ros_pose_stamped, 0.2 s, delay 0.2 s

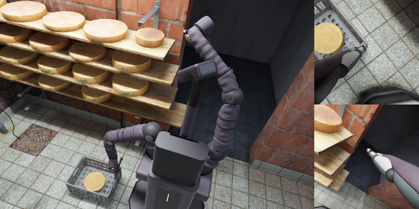R 409 64 1346, 0 0 -100, 100 0 0, 31, tips 61 118 83, 27 159 110, 4 170 116, -18 161 111, -41 136 96. L 137 405 192, 15 -73 -66, -18 -68 71, 33, tips 61 -118 83, 27 -161 108, 4 -171 116, -18 -162 110, -43 -139 93. Camera -741 -2 1966, 72 17 -68, 30 -95 8
right_pose: {position: {x: 0.4088, y: 0.0643, z: 1.3459}, orientation: {x: -0.708, y: -0.707, z: 0.001, w: 0.000}}
right_gripper: {position: 0.0314}
right_thumb: {thumb_x: 0.0611, thumb_y: 0.1183, thumb_z: 0.0830}
right_index: {index_x: 0.0270, index_y: 0.1592, index_z: 0.1103}
right_middle: {middle_x: 0.0037, middle_y: 0.1702, middle_z: 0.1163}
right_ring: {ring_x: -0.0180, ring_y: 0.1610, ring_z: 0.1111}
right_little: {little_x: -0.0415, little_y: 0.1359, little_z: 0.0957}
left_pose: {position: {x: 0.1372, y: 0.4045, z: 0.1921}, orientation: {x: 0.910, y: -0.050, z: 0.106, w: 0.397}}
left_gripper: {position: 0.0331}
left_thumb: {thumb_x: 0.0610, thumb_y: -0.1180, thumb_z: 0.0831}
left_index: {index_x: 0.0267, index_y: -0.1607, index_z: 0.1077}
left_middle: {middle_x: 0.0037, middle_y: -0.1714, middle_z: 0.1156}
left_ring: {ring_x: -0.0181, ring_y: -0.1615, ring_z: 0.1104}
left_little: {little_x: -0.0426, little_y: -0.1386, little_z: 0.0926}

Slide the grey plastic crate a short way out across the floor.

right_pose: {position: {x: 0.4086, y: 0.0647, z: 1.3459}, orientation: {x: -0.707, y: -0.707, z: 0.001, w: 0.000}}
right_gripper: {position: 0.0316}
right_thumb: {thumb_x: 0.0608, thumb_y: 0.1187, thumb_z: 0.0836}
right_index: {index_x: 0.0269, index_y: 0.1594, index_z: 0.1102}
right_middle: {middle_x: 0.0037, middle_y: 0.1698, middle_z: 0.1166}
right_ring: {ring_x: -0.0179, ring_y: 0.1606, ring_z: 0.1112}
left_pose: {position: {x: 0.1605, y: 0.3502, z: 0.1930}, orientation: {x: 0.906, y: -0.050, z: 0.110, w: 0.407}}
left_gripper: {position: 0.0315}
left_thumb: {thumb_x: 0.0609, thumb_y: -0.1183, thumb_z: 0.0828}
left_index: {index_x: 0.0277, index_y: -0.1578, index_z: 0.1118}
left_middle: {middle_x: 0.0048, middle_y: -0.1703, middle_z: 0.1167}
left_ring: {ring_x: -0.0179, ring_y: -0.1606, ring_z: 0.1112}
left_little: {little_x: -0.0395, little_y: -0.1316, little_z: 0.1013}
